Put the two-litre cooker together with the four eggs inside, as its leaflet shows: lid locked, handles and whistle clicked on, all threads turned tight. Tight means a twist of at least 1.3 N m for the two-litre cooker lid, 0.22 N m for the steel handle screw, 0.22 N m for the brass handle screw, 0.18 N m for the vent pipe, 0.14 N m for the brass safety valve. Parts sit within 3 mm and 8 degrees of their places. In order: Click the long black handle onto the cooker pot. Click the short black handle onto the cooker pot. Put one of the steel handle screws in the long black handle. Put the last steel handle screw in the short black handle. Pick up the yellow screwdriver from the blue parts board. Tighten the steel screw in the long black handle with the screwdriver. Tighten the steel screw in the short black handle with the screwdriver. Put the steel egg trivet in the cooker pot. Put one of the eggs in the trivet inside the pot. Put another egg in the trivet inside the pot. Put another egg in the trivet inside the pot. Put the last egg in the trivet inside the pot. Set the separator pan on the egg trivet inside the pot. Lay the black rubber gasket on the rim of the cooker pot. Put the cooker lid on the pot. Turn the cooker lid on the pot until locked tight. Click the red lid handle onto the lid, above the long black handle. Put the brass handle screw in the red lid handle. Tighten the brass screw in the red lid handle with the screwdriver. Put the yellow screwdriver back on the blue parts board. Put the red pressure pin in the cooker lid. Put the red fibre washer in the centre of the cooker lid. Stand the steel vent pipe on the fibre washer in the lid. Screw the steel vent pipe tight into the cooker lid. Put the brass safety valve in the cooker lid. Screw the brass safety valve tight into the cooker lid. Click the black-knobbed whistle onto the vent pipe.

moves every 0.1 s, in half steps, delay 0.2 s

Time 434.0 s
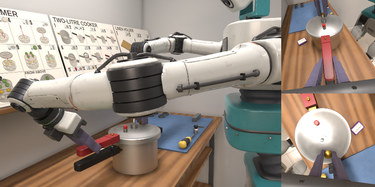C510 R499567476500600501464499593023e540493538 L462571426541571557581500442030e497514346

R500502500500616502500
R500502500500614500500e502486498
R500502500500614500500
R500502500500616502500e501484496
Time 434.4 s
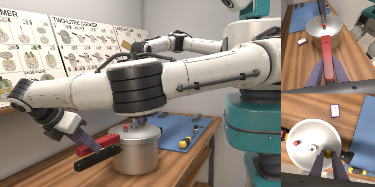C510 R499567476500600501548499588023e541490538 L462571426541571557581500442030e497514346

R500502500500616502500
R500502500500614502500
R500502500500614502500e501486496
R500502500500616502500
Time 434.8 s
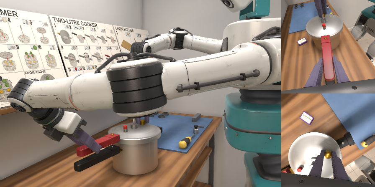C510 R499567476500600501598500520023e541487537 L462571426541571557581500442030e497514346

R500502500500616502500e501484496
R500502500500614502500
R500502500500614502500e503482495
R500502500500616502500
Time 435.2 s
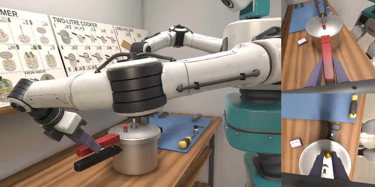C510 R499567476500600501579500438023e541484536 L462571426541571557581500442030e497514346

R500502500500616502500e501484492
R500502500500614502500
R500502500500614500500e503478490
R500502500500616500500
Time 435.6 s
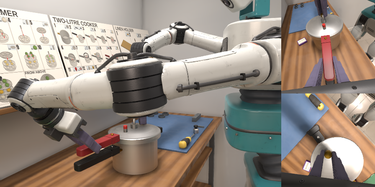C510 R499567476500600501504501400023e542481535 L462571426541571557581500442030e497514346

R500502500500616502500
R500502500500614502500e502478488
R500502500500614500500
R500502500500616500500e502476486
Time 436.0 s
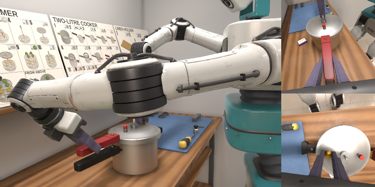C510 R499567476500600501426500432023e542477533 L462571426541571557581500442030e497515346

R500502500500616502500
R500502500500608502510
R500502500500566502508e503484490
R500502500500524502500
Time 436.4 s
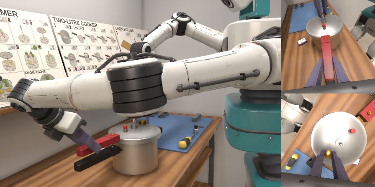C510 R499567476500600501401500512023e543471530 L462571426541571557581500442030e497514346

hold
hold
R500500500500498500500
R500500500
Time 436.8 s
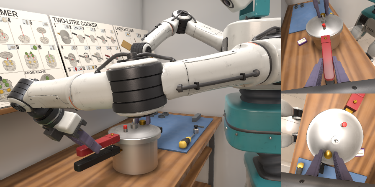C510 R499568476500600501405500532032e543469528 L462571426541571557581500442030e497514346

hold
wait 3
R500498500500452500500
R500498500500402498500e498520514
R500500500500384498500
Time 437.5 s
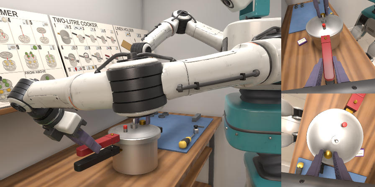C510 R499568476500600501405500531031e543469528 L462571426541571557581500442030e497514346

R500500500500384500500
R500500502500384500500e498520512
R500500500500384500500
R500498500500384500500
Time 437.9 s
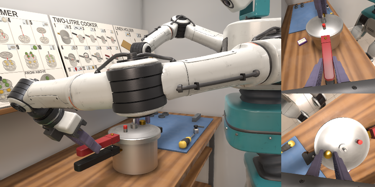C510 R499567476500600501411500454031e542475532 L462571426541571557581500442030e497514346

R502500500502382498500e497518506
R500500500502382498500
R500500500500384500500
R500500500500384500500e499516508
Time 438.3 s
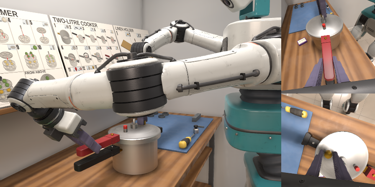C510 R499567476500600500479500402031e542479534 L462571426541571557581500442030e497514346

R500500500500384500500
R500500498500384500500e496512501
R500500500502384498500
R500500500502382500500
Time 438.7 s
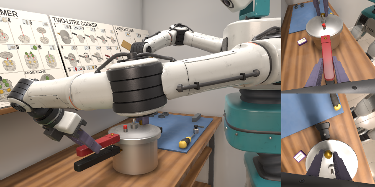C510 R499567476500600500562500422031e542483536 L462571426541571557581500442030e497514346

R500500500500382500500e499514504
R502500502500384500500
R500500500500384498500e498512502
R500500500500384498500
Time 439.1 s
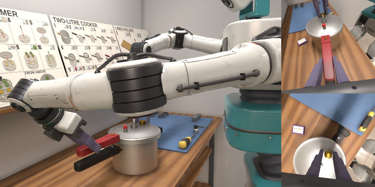C510 R499567476500600501600500499031e541486537 L462571426541571557581500442030e497514346

R500500500500384500500e498510500
R500502500500384500500
R500500500500382500500
R500500500500382500500e501508504
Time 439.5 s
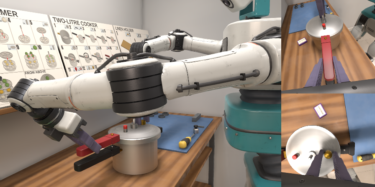C510 R499567476500600501565499576031e541489537 L462571426541571557581500442030e497514346

R502500500500392500468
R500498500500432500500
R500500500
hold
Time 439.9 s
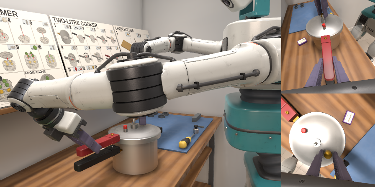C510 R499567476500600501485499599031e541492538 L462571426541571557581500442030e497514346

hold
hold
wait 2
R500500500500548500500
R500500500500598500500e502486498
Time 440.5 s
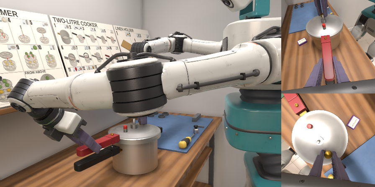C510 R499567476500600501475499597024e541492538 L462571426541571557581500442030e497514346

R500500500500616500500
R500500500500616500500
R500500500500616502500e502488498
R500500500500616502500
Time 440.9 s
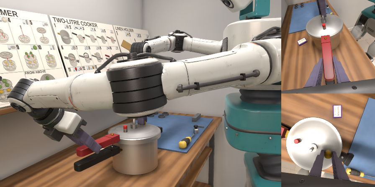C510 R499567476500600501542499591024e541490538 L462571426541571557581500442030e497514346

R500500500500616502500e502486498
R500500500500616502500
R500502500500616502500e501484496
R500502500500618502500
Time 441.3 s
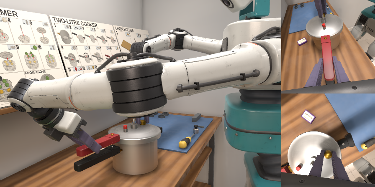C510 R499567476500600501597499526024e541488537 L462571426541571557581500442030e497514346

R500500500500618502500e504484497
R500500500500616502500
R500500500500616502500e503482495
R500500500500616502500
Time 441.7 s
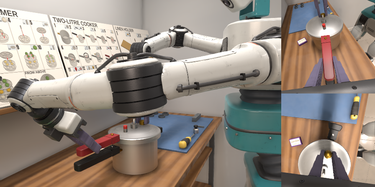C510 R499567476501600501581500442024e541485536 L462571426541571557581500442030e497514346

R500500500500616502500
R500500500500618502500e501480490
R500500500502618502500
R500500500500616502500e500480488
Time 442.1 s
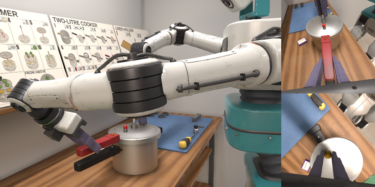C510 R499567476500600500507500400024e542482535 L462571426541571557581500442030e497514346

R500500500500616500500
R500500500500616500500e502476486
R500500500500616502500
R500500500500618502500
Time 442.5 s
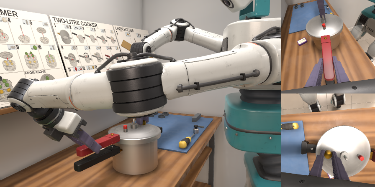C510 R499567476500600500428501431024e542477533 L462571426541571557581500442030e497514346

R500500500500618500500e502476486
R500500500500608502510
R500500500500568502508
hold
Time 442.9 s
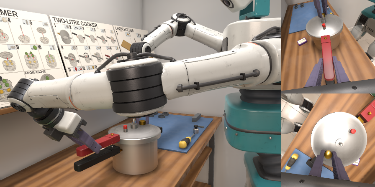C510 R499567476501600501401500511024e543472530 L462571426541571557581500442030e497514346

hold
hold
hold
R500500502500500500500
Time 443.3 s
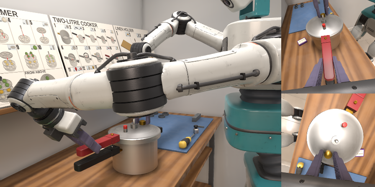C510 R499567476500600501405500531032e543470529 L462571426541571557581500442030e497514346

hold
R500500500
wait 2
R500500500500452500500e499508504
R500500500500402500500
R500500500500384500500e498522514
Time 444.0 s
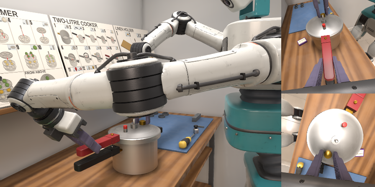C510 R499567476500600501404500526032e543470529 L462571426541571557581500442030e497514346

R500500500500384498500
R500500500502384498500
R500502500500384500500e497520510
R502500500500384500500
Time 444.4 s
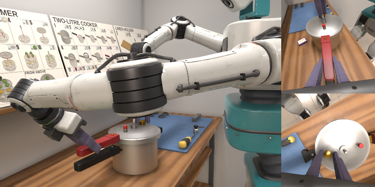C510 R499567476500600500417500444032e542475532 L462571426541571557581500442030e497514346

R502500500500384500500
R500500500500384498500e497518506
R498500502502384498500
R500500500502384500500
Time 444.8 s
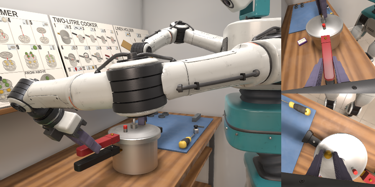C510 R499567476500600500490500400032e542480535 L462571426541571557581500442030e497514346

R502500500500384500500e499514506
R502500500500382500500
R500500500500382500500
R500500500500384498500e498514502
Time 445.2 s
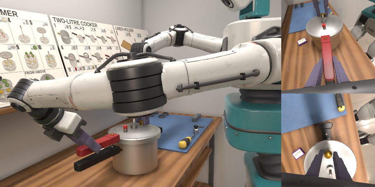C510 R499567476500600501570500429032e541484536 L462571426541571557581500442030e497514346

R500500500500384498500
R500500500500384500500e498510502
R500500500500384500500
R500500500500384500500
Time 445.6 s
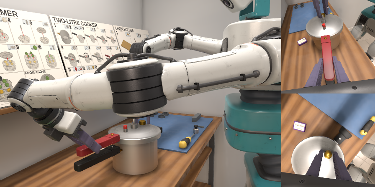C510 R499567476501600500600499509032e541487537 L462571426541571557581500442030e497515346

R500500500500384500500e498510500
R500500500500384500500
R500500500500384500500
R500500500500384500500e501510504
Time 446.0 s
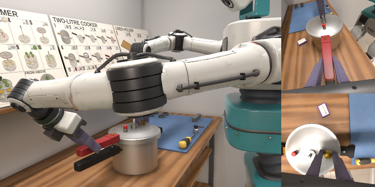C510 R499567476500600501557499582032e541490537 L462571426541571557581500442030e497514346

R500500500500392500468
R500498500500432500500
R500500500500476500500
hold
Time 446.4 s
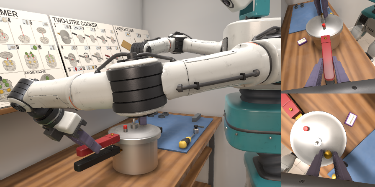C510 R499567476500600501480499598032e541492538 L462571426541571557581500442030e497514346

hold
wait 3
R500502500500548500500e499490496
R500502500500598500500
R500502500500616500500
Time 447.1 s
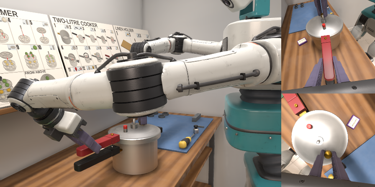C510 R499567476500600501476499597023e541492538 L462571426541571557581500442030e497514346

R500502500500616500500e502490500
R500502500500616502500
R500502500500616502500e502486498
R500502500500616500500
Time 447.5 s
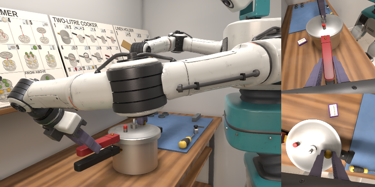C510 R499567476500600500552499585023e541490538 L462571426541571557581500442030e497514346

R500502500500616500500e501486496
R500502500500616502500
R500502500500616502500
R500502500500618502500e501484496
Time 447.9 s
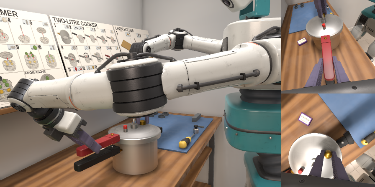C510 R499567476500600501599499515023e541487537 L462571426541571557581500442030e497514346

R500502500500618502500
R500502500500616502500e501482494
R500502500500616502500
R500502500500616502500e501482492
